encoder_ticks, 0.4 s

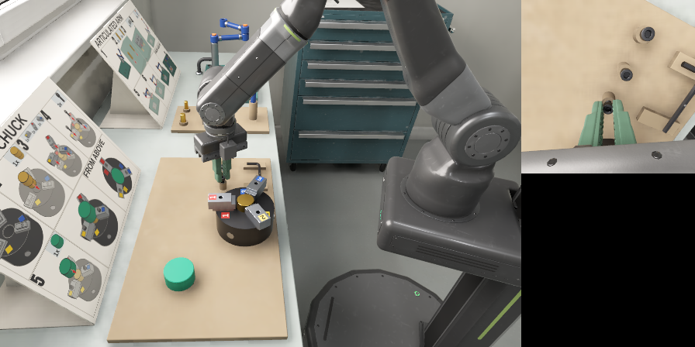R joints -17 49 90 0 41 -124, 548 78 54, 0 0 -100, -64 -77 0, 11. Torso joints 471. Base. Camera 275 678 602, 22 -74 -64, -95 -31 4
1859,2602,3076,2046,2513,642,11,471,0,0,2048

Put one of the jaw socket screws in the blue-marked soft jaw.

1858,2587,3077,2046,2528,643,0,471,0,0,2048
